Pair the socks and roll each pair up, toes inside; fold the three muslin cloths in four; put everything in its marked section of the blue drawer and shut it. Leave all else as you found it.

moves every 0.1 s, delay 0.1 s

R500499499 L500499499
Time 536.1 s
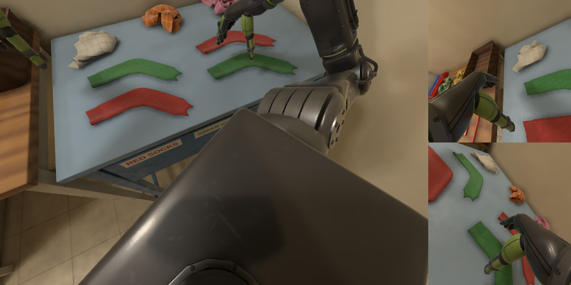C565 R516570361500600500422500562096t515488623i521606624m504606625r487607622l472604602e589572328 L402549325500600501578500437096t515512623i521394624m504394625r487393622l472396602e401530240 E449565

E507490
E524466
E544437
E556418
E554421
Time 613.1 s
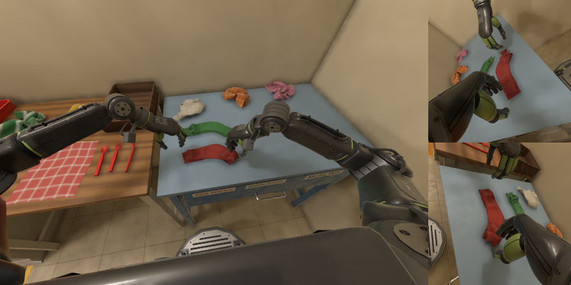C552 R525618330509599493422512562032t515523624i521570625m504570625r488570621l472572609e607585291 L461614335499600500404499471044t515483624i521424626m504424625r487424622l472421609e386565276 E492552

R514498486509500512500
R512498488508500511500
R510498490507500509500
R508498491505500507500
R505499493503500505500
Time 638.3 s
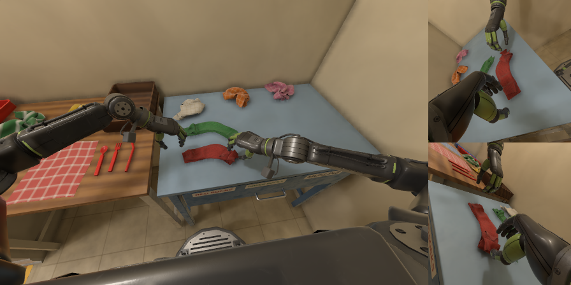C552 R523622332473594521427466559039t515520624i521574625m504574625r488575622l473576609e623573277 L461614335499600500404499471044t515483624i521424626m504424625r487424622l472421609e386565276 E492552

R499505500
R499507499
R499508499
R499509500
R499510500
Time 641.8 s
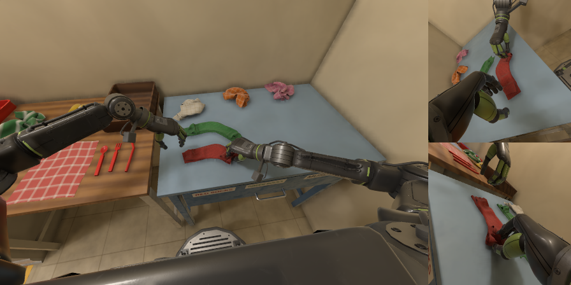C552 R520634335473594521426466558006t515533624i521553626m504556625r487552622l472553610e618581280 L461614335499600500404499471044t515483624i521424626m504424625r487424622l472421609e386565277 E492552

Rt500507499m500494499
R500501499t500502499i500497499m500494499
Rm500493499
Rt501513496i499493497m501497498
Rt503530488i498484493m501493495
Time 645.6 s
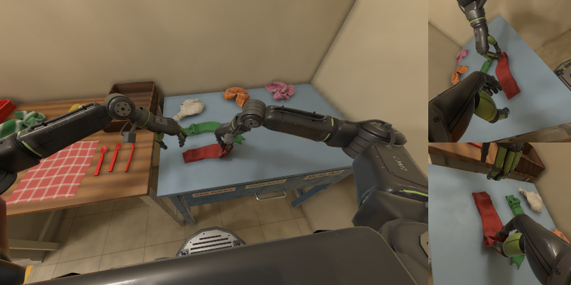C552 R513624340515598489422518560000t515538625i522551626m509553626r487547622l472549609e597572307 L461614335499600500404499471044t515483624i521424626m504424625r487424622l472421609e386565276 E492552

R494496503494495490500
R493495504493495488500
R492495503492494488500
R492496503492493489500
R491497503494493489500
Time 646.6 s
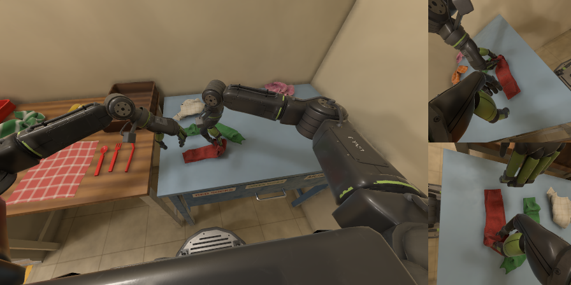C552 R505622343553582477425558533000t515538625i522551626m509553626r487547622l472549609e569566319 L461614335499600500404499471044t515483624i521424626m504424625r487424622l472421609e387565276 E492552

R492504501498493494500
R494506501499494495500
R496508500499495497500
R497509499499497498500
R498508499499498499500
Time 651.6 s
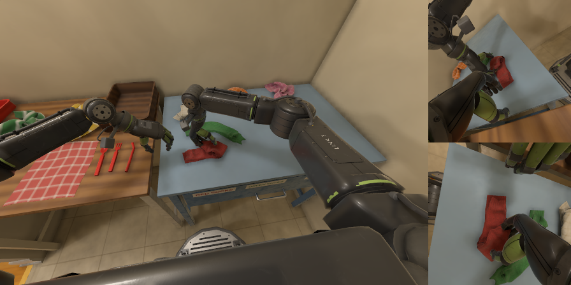C552 R497626345564575482428567520040t515519624i521574625m504575625r488575622l472577609e552566320 L449614331499600500404499471044t515483624i521424626m504424625r487423622l472421609e380564267 E492552

R500492499501499503500 L495499497
R501491499501499505500 L494499496
R502490499502499506500 L493498495
R503490499502499508500 L493498495
R505489499502499510500 L493498495
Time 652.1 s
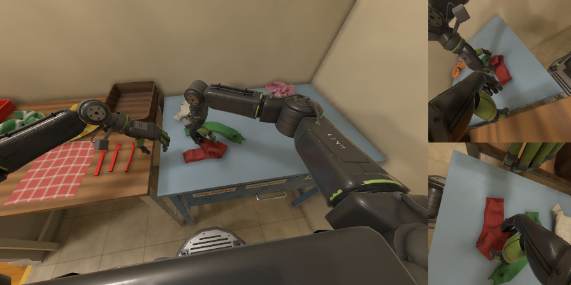C552 R497622345558580485423560520040t515519624i521574625m504575625r488575622l472577609e555565321 L446614329499600500404499471044t515483624i521424626m504424625r487423622l472421609e379564265 E492552

R506490498502498512500 L492498496500501500500
R508491498503498514500 L493498496
R510492498503499515500e533504494 L493498496
R512495498503499515500e534504492 L495498497500501500500
R513497498503499516500 L497498498
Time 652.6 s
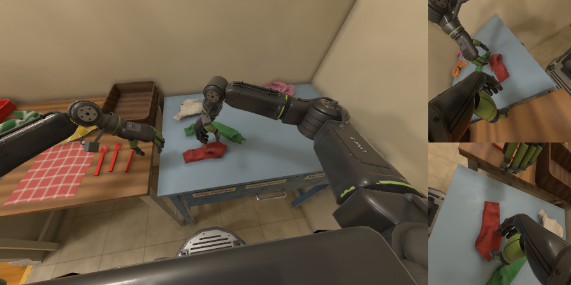C552 R499618345537592491410538520040t515519624i521574625m504575625r488575622l472577609e571567319 L441613327500600500404500472044t515483624i521424626m504424625r487423622l472421609e377564261 E492552

R514498497503499516500 L498498498500501500500
R514499497503499516500 L499497498500501500500
R514499497503499516500 L499497498500501500500
R515499498503499516500 L498498498500501500500
R514499498503499516500 L498498498500501500500
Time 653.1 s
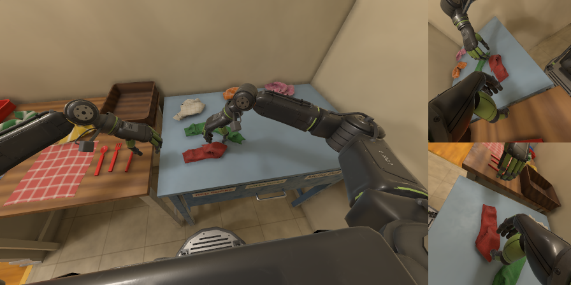C552 R505618344508600498402509519040t515519624i521574625m504575625r488575622l472577609e590572311 L440612327500600500403500474044t515483624i521424626m504424625r487423622l472421609e376563260 E492552

R513500497503499516500 L498498498500501500500
R513500497503499516500 L498498498500501500500
R513500498503499515500 L498498498500501500500
R511500498502500512500 L499498498
R509500498502500510500 L499498498500501500500
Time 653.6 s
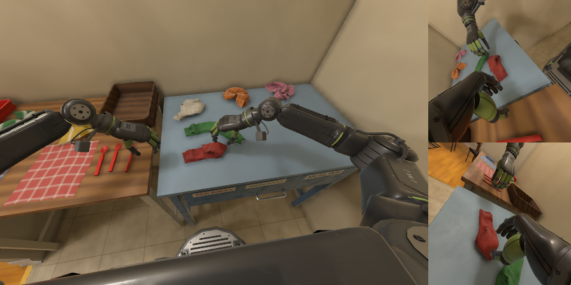C552 R511618344480598503404479517040t515519624i521574625m504575625r488575622l472577609e605578299 L438612326500600500403500476044t515483624i521424626m504424625r487423622l472421609e376563260 E492552

R506499498502499509500
R505500498501499507500 L499498499
R504500499500500504500
R503499499500500503500
L500499499
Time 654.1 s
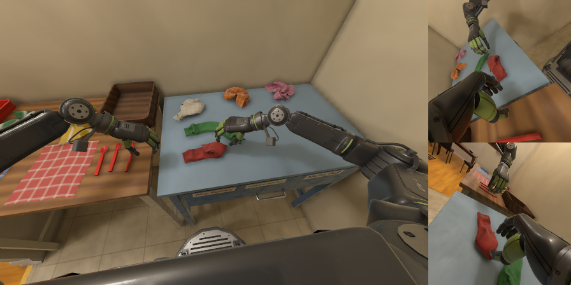C552 R513618344467594505407467516040t515519624i521574625m504575625r488575622l472577609e609581292 L438612326500600500403500476044t515483624i521424626m504424625r487423622l472421609e375563259 E492552

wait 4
L500499499
R499500499
hold
R500499499
L500499499
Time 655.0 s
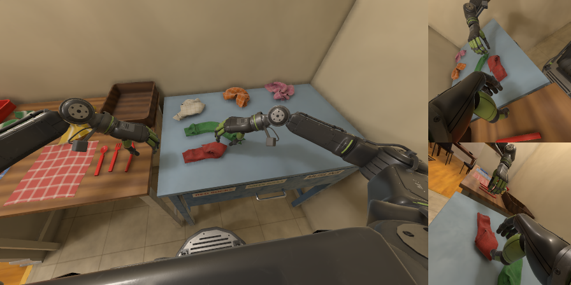C552 R513619344467594505407466516040t515519624i521574625m504575625r488575622l472577609e609581292 L438612326500600500403500476044t515483624i521424626m504424625r487423622l472421609e375563259 E492552

Rt500494500i500506500m500506500r500507500l500506500
R500499499t500482500i500518500m500518500r500517500l501513500
R498499499500501499500t500471499i500529499m500526501r500524501l500521496
R496500500500501498500t500475499i500525499m500525500r500525500l500518494
R494500500500502497500l500511495
R493500500499502496500l500507496
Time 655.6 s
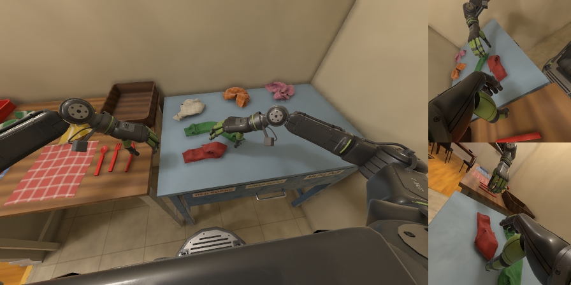C552 R512619344469595506407469518096t515489623i521606624m504605626r487605622l472600605e608581293 L438612326500600500403500476044t515483624i521424626m504424625r487423622l472421609e375563259 E492552

R491500500499503496500
R490501501499503495500e492495511
R489501501499503495500e490495512
R488501501499504495500
R488501501499504494500
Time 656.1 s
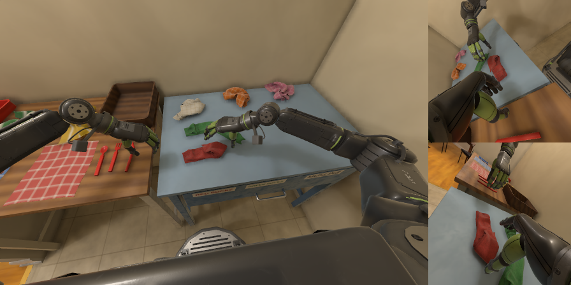C552 R507620345477597505406477523096t515488623i521604625m504606625r487607622l473602603e605579298 L438612326500600500403500476044t515483624i521424626m504424625r487423622l472421609e375563259 E492552

R489502501499503494500
R490501501499504495500
R491501500499503496500
R492501500500502496500
R494502501500502496500
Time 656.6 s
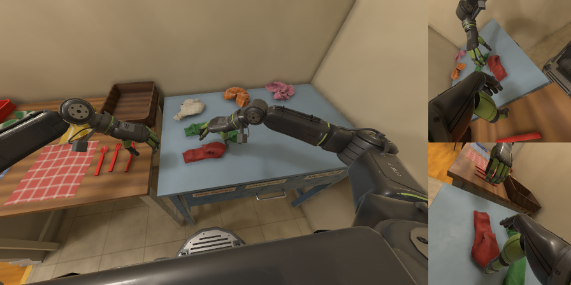C552 R502621345487599504405486529096t515488623i521604625m504606625r487607622l473602603e598579303 L438612326500600500403500476044t515483624i521424626m504424625r487423622l472421609e375563259 E492552

R495502500500502497500
R498502500
R499502499500500499500
R500502499499500499500
R500502499
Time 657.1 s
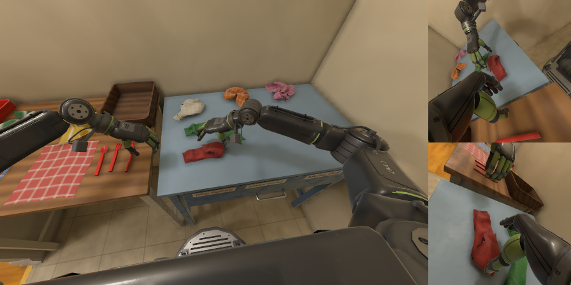C552 R500623346492600504406491531096t515488623i521604625m504606625r487607622l473602603e595579305 L438612326500600500403500476044t515483624i521424626m504424625r487423622l472421609e375563259 E492552

R501503499
R501503499500500499500
R501504499
R500504499
R500506499
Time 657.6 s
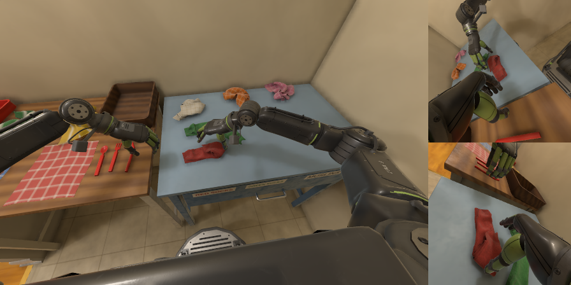C552 R500625346493600503405492532096t515488623i521604625m504606625r487607622l473602603e594580306 L438612326500600500403500476044t515483624i521424626m504424625r487423622l472421609e375563259 E492552

R501507500500500499500
R501509499
R500509499
R500509499
R500508499
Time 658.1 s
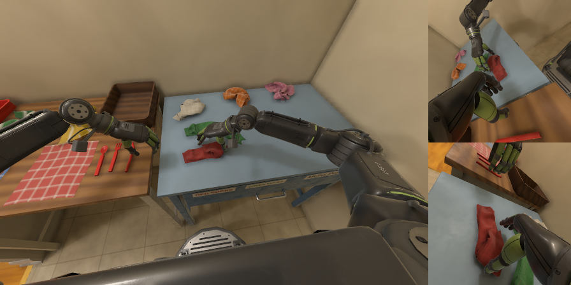C552 R500631346494600503405493532096t515488623i521604625m504606625r487607622l473602603e593582305 L438612326500600500403500476044t515483624i521424626m504424625r487423622l472421609e375563259 E492552

R501507499
R501506499
hold
R500501499
hold
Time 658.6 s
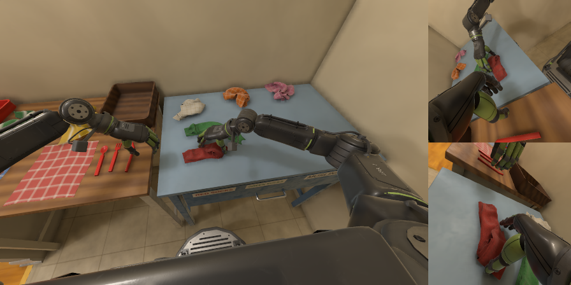C552 R500634346494600503405493532096t515488623i521604625m504606625r487607622l473602603e593583305 L438612326500600500403500476044t515483624i521424626m504424625r487423622l472421609e375563259 E492552

hold
hold
hold
Rt501500500
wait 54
R500500499499500499500
R500500498499500497500
R499500497499500496500
